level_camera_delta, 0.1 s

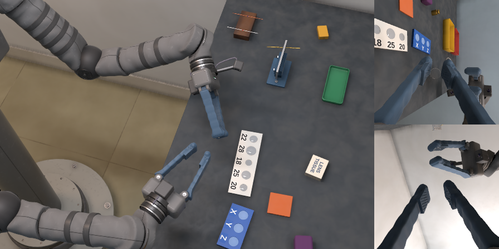R -35 1179 607, 59 0 81, -81 0 59, 25. L 17 1225 691, 22 36 -91, -26 -87 -41, 17. Camera 2169, -5 86 50, 100 5 0

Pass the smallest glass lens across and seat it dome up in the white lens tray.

R488500482500500500540 L504519508521499486497
